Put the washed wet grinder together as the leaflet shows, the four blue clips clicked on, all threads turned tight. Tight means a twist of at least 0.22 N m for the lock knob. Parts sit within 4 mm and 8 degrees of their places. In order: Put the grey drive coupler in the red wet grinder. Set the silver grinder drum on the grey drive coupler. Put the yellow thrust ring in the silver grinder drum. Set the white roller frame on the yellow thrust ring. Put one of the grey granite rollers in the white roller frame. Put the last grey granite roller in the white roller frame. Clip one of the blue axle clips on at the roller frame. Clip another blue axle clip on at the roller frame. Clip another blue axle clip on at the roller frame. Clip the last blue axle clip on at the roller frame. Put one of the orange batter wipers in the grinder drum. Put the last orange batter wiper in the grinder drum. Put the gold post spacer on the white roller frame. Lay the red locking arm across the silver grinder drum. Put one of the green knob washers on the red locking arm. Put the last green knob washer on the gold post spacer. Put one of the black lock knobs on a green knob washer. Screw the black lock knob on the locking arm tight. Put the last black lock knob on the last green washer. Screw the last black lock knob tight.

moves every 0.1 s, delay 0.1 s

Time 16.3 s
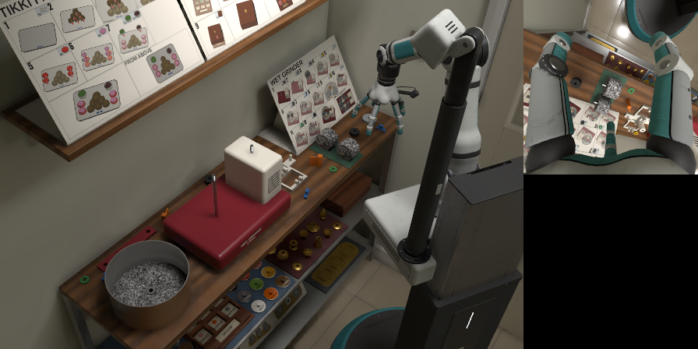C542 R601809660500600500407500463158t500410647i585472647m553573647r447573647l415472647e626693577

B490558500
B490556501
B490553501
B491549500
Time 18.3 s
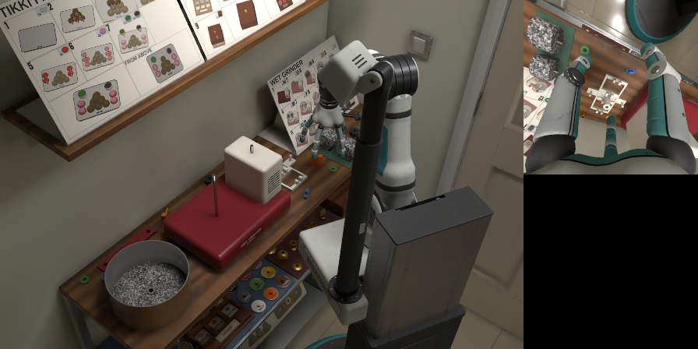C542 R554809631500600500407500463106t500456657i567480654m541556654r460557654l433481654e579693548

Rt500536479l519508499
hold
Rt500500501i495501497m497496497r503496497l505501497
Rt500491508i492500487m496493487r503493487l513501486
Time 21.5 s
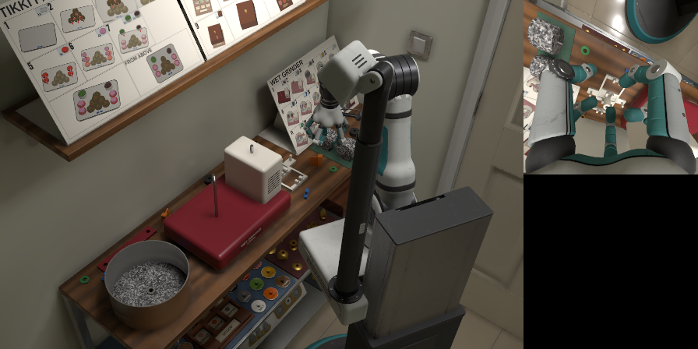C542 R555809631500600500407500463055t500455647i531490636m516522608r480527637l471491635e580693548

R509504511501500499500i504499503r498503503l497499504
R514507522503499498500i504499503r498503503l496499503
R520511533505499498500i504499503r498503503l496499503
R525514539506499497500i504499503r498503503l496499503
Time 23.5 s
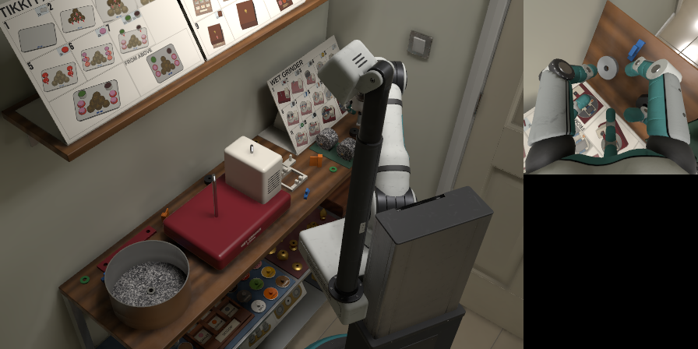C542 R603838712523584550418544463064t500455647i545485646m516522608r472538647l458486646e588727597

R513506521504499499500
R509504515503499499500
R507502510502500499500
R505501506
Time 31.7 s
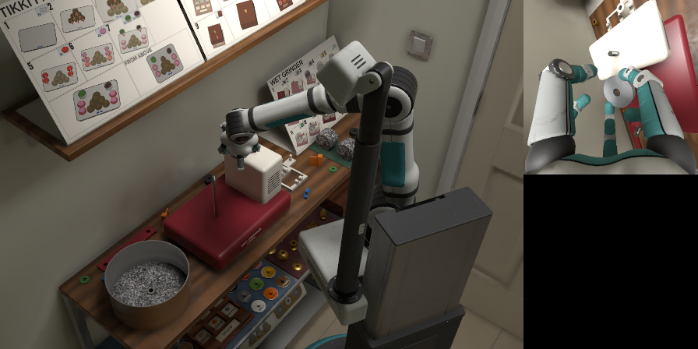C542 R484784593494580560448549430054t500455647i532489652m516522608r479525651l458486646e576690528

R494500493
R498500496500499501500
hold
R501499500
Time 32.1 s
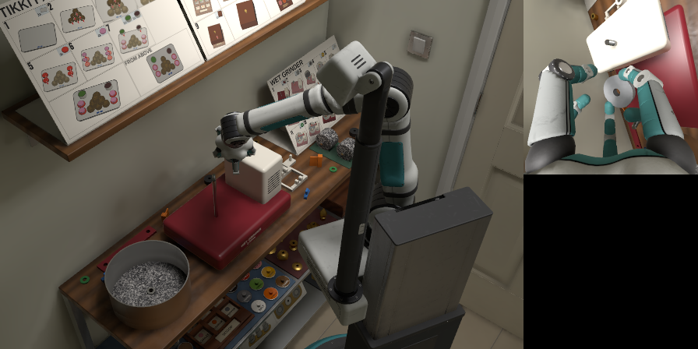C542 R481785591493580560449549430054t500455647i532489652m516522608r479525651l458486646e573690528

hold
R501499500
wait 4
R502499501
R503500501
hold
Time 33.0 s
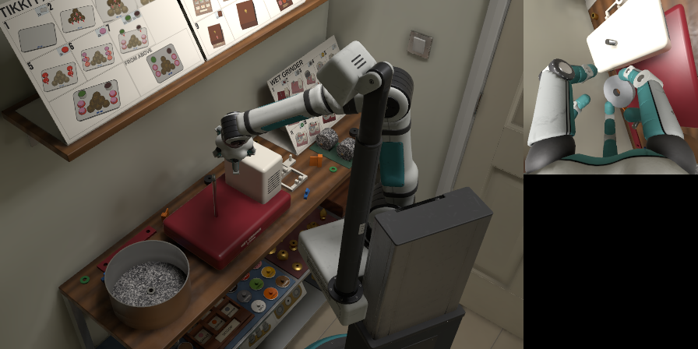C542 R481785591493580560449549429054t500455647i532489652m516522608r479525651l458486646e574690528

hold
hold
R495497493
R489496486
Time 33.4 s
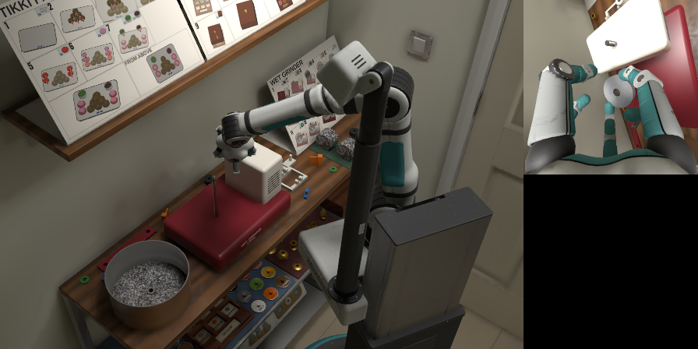C542 R481785591493580560449549429054t500455647i532489652m516522608r479525651l458486646e574690528

R483496480
R480497477
R481498478
R484500482
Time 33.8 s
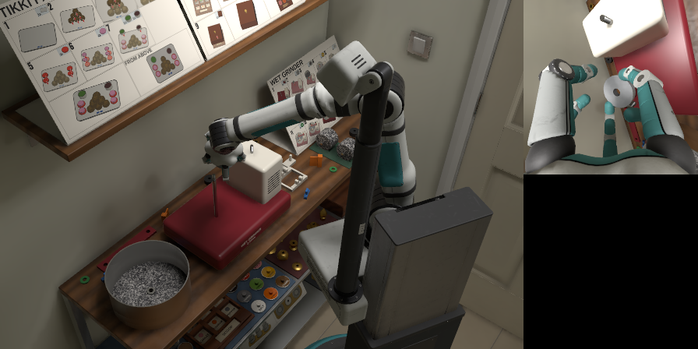C542 R473784582493580560449549430054t500455647i532489652m516522608r479525651l458486646e569691527

R488501486
R491502489
R494502493
R497501495
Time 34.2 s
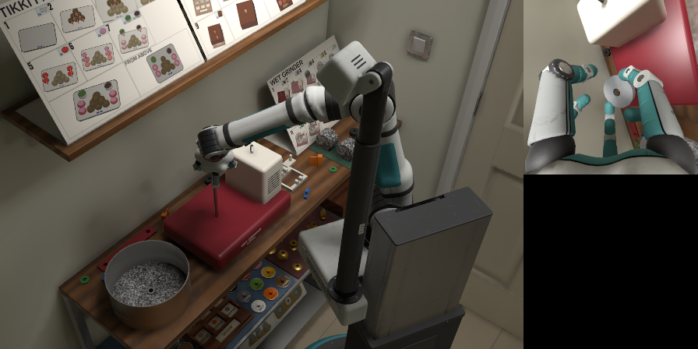C542 R467785576493580560449549430054t500455647i532489652m516522608r479525651l458486646e564692527

hold
hold
R501499500
hold
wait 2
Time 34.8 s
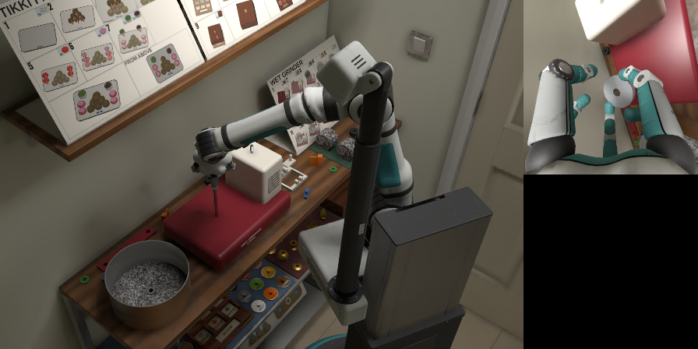C542 R467785575493580560449549429054t500455647i532489652m516522608r479525651l458486646e563692527

hold
R501499500500501499500
R501500500500501497500
R501502499500500496500
R501504499
R502504500
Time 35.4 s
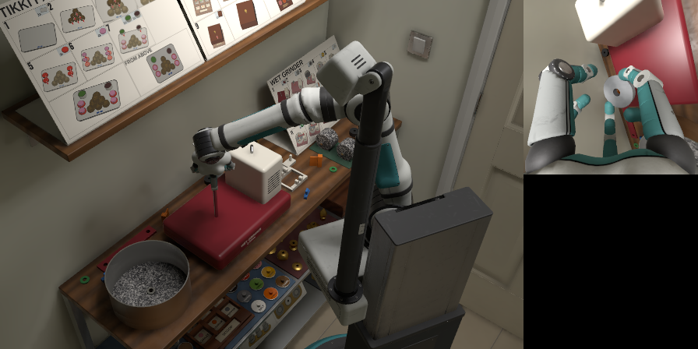C542 R466785575497580560450551430054t500455647i532489652m516522608r479525651l458486646e561693527

R502504501
R501504500
R501503500
R501502500
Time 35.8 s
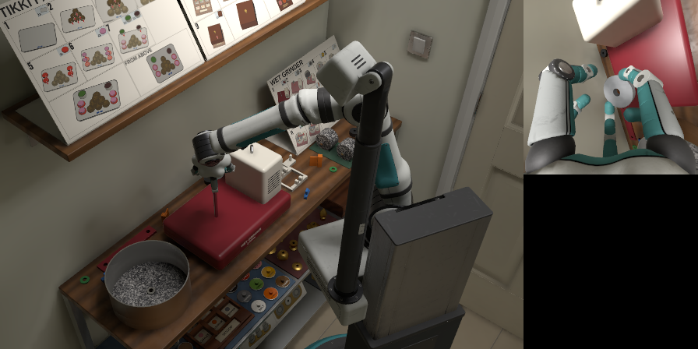C542 R466788575497580560450551430054t500455647i532489652m516522608r479525651l458486646e560693527

R502502500
hold
R501501500
R501502500
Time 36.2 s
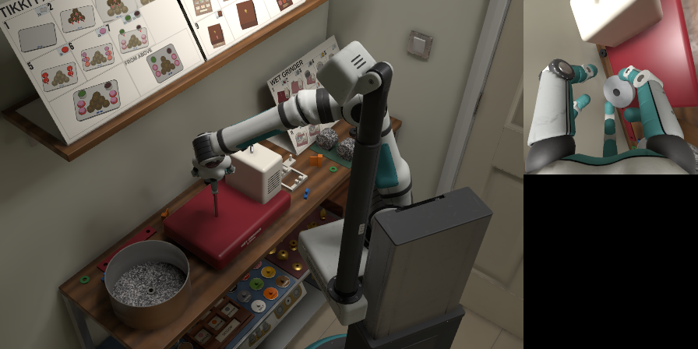C542 R467789575497580560450551430054t500455647i532489652m516522608r479525651l458486646e560693527

R501503500
R502504500
R502504500
R501504500
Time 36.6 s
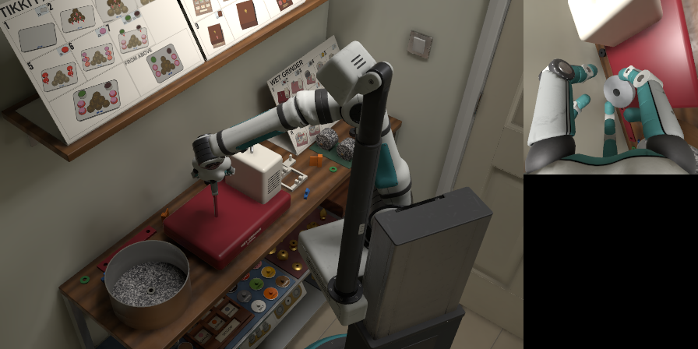C542 R467790575497580560450551430054t500455647i532489652m516522608r479525651l458486646e559694527

R501504500
R501503500
R501503500
R501502499
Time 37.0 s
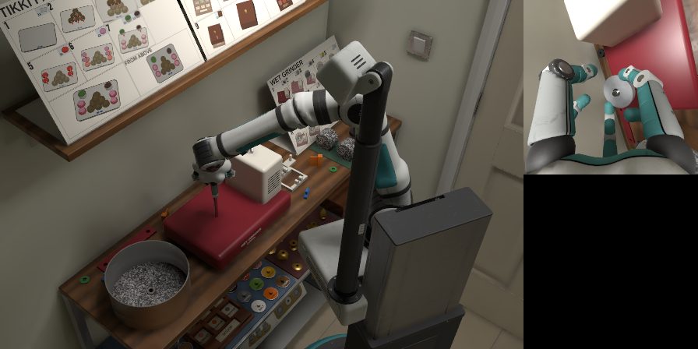C542 R467792575497580560450551430054t500455647i532489652m516522608r479525651l458486646e558694527

R501501499
R502501500
R502501500
R501502500
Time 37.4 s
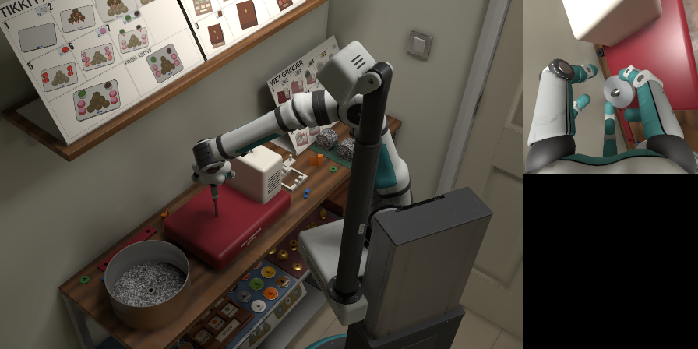C542 R467794575497580560450551430054t500455647i532489652m516522608r479525651l458486646e557694527

R501503500
R501498500
hold
hold
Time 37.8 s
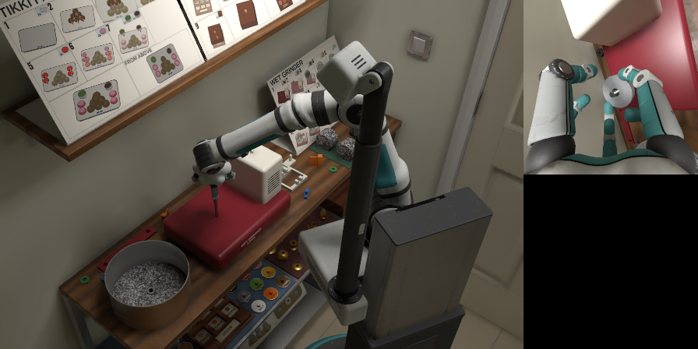C542 R466794575497580560450551430053t500455647i532488652m516522608r478524651l458486646e557694527

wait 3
R501498500
hold
R501498500
hold
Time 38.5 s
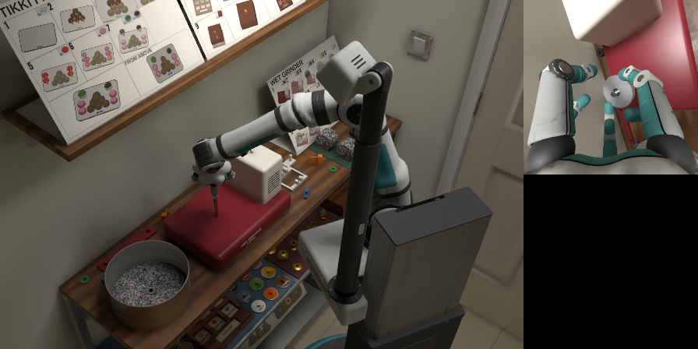C542 R466794575497580560450551430054t500455647i532489652m516522608r479524651l458486646e557694527

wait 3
R501500500500500499500
R501501500
R500501500
R501501500
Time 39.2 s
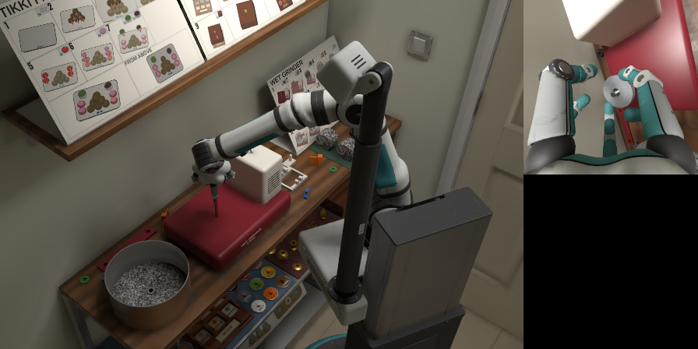C542 R466794575498580560451551430054t500455647i532489652m516522608r479524651l458486646e557694527

R501503500
R501503500
hold
hold
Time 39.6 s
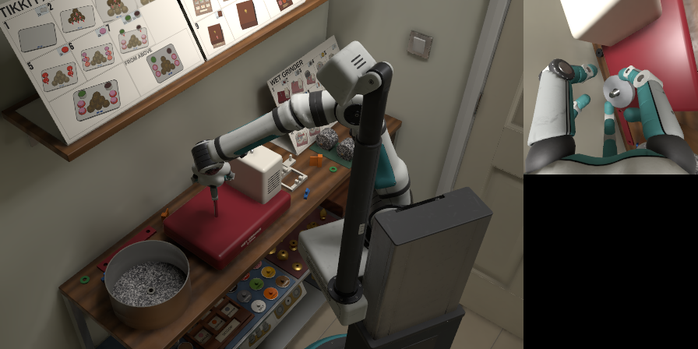C542 R466795575498580560451552430054t500455647i532489652m516522608r479524651l458486646e556695527

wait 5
R501499499
hold
hold
R502499500
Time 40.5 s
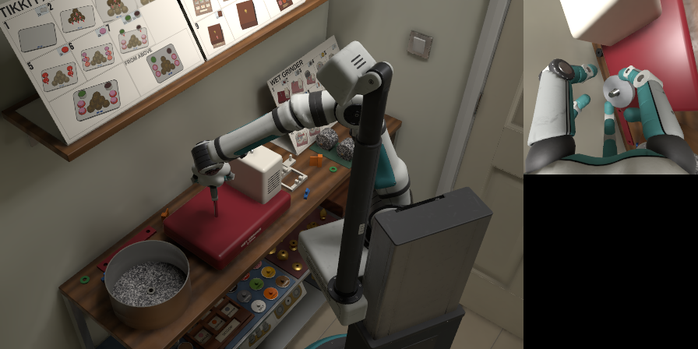C542 R466795575498580560451551430054t500455647i532489652m516522608r479524651l458486646e556695527

R503499500
hold
R502499501
hold
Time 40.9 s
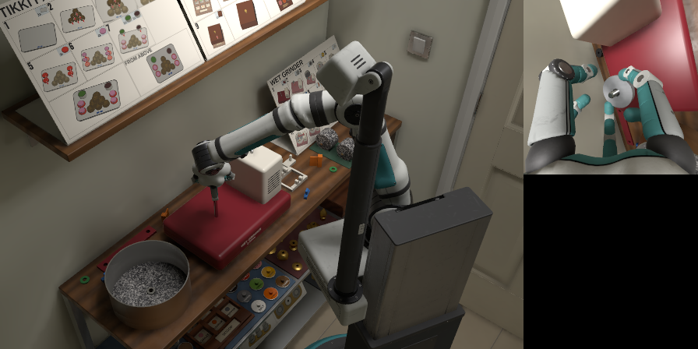C542 R466795575498580560451551430054t500455647i532489652m516522608r478525651l458486646e556694527

R501500500
R500500500
hold
R501499499
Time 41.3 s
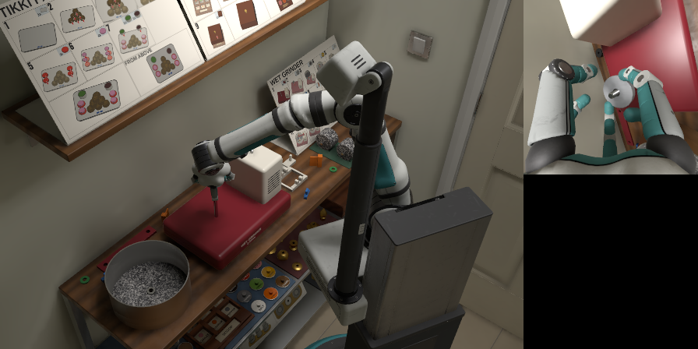C542 R466796575498580560451551430054t500455647i532489652m516522608r478525651l458486646e556695527

hold
hold
hold
R502499500500501500500
R502498500
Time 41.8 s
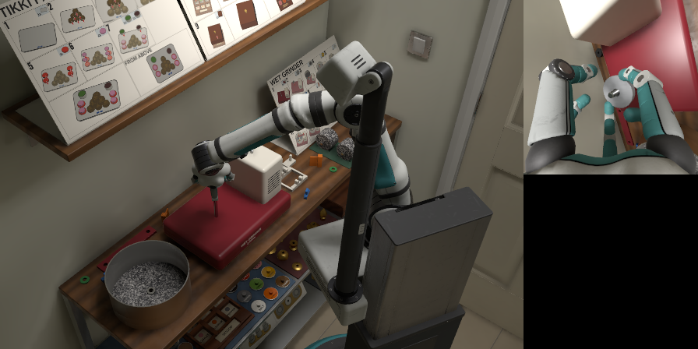C542 R466796575498580560451551430054t500455647i532489652m516522608r478525651l458486646e556695527

hold
hold
hold
hold
R501507500
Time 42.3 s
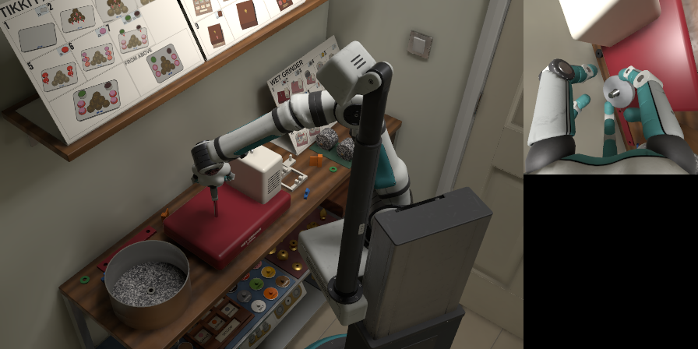C542 R466795575498580560450552430054t500455647i532489652m516522608r478525651l458486646e556695527

R501516500
R501521500
R501522500
R502521500
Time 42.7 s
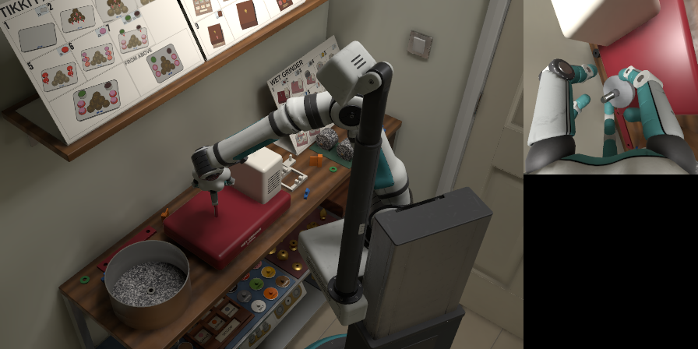C542 R466801575498580560450552430054t500455647i532489652m516522608r478525651l458486646e553696528

R502521500
R501521500
R501521499
R501521499
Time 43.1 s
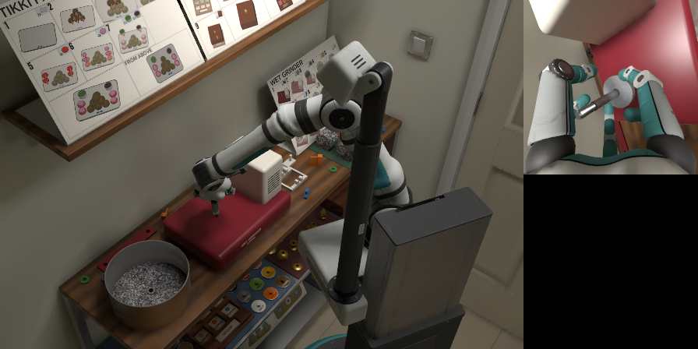C542 R466811575498580560450552430054t500455647i532489652m516522608r478525651l458486646e547698528

R502521500
R502521500
R502521500
R501521500
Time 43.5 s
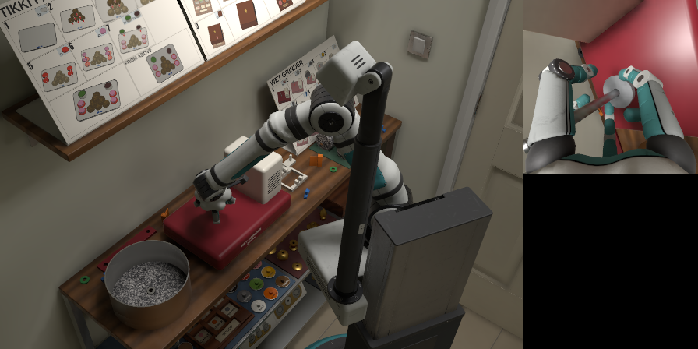C542 R466820575499580560450552430054t500455647i532489652m516522608r478525651l458486646e542701529

R501520500
R501516499
R501512499
R501506500
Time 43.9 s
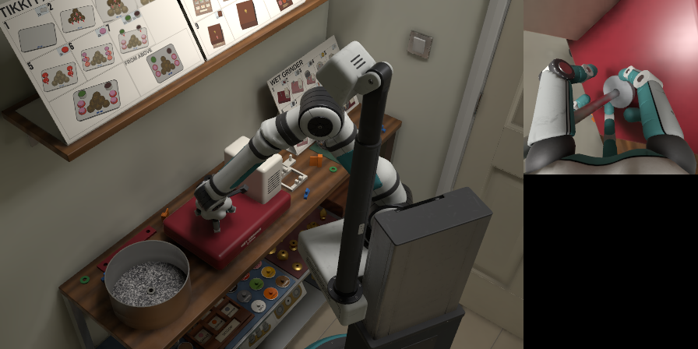C542 R466830575498580560450552430054t500455647i532489652m516522608r478525651l458486646e536705530

R501501500
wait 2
Ri508498499r496507499
Ri506498499r497506499
Ri506498499r497506499
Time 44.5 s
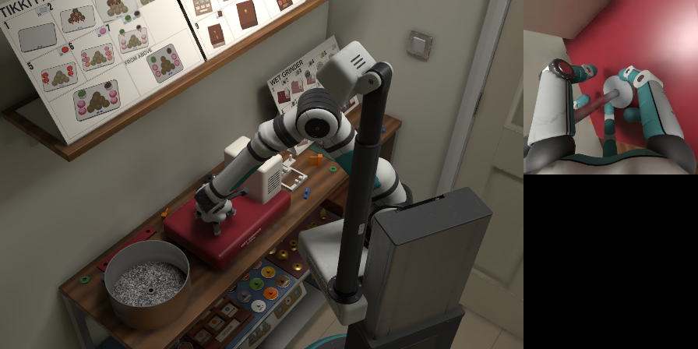C542 R466832575498580560450552430055t500455647i533489652m516522608r478526651l458486646e535706530

Ri506498498r497506499
Ri506498498r497506498
Rr498506498
Ri502500498r499503498
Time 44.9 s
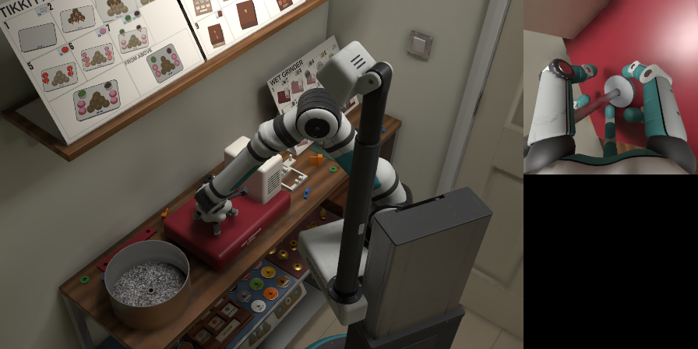C542 R466832575498580560450552430060t500455647i541487649m516522608r474533649l458486646e535706530

Ri500500498
Rr500500499
hold
hold
R502490493
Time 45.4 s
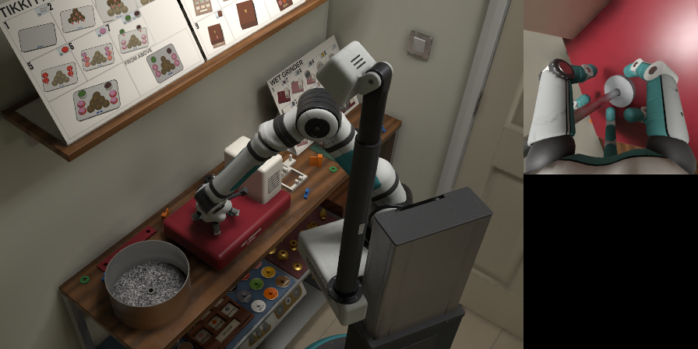C542 R466832575498580560450552430062t500455647i542486647m516522608r474536647l458486646e535706530

R502480485
R505473478
R508474475
R512482478
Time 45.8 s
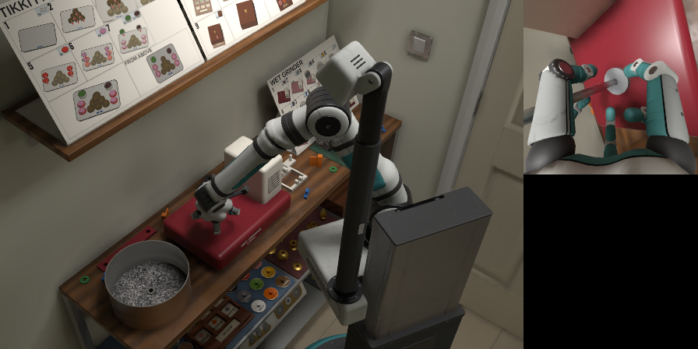C542 R467823568498580560450551430062t500455647i542486647m516522608r474536647l458486646e540702527

R514491484
R509497491
hold
hold
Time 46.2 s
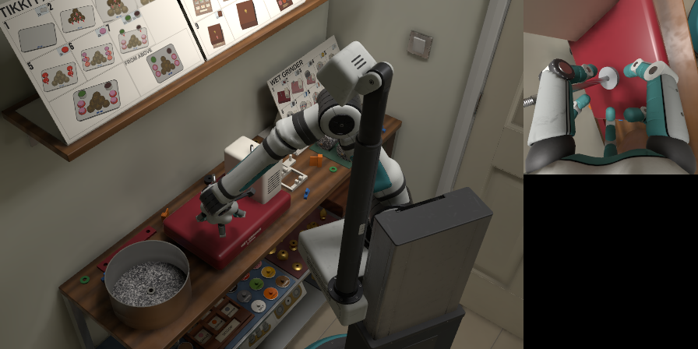C542 R471820562498580560450552430062t500455647i542486647m516522608r474536647l458486646e546699524

hold
Rt500511500i490503500m496495502r494509500l509503501
Rt500509504i494502502r491513501l506502502
Rt500509504i494502502m496495502r491513501l506502502
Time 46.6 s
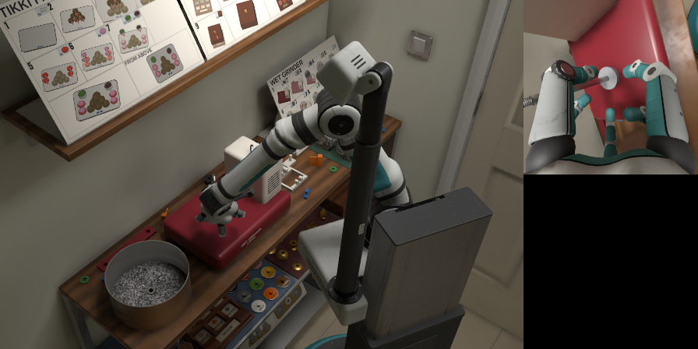C542 R471820562498580560450552430061t500458647i540487647m515521609r472537647l459487647e546699524

Rt500511501i494502501m496495502r491513500l506502501
Rt500517498i494502501m496495501r491513499l506502501
Rt500516497i493502501m496495501r490513498l506502501
Ri492503500m496495501r490513497l507502501
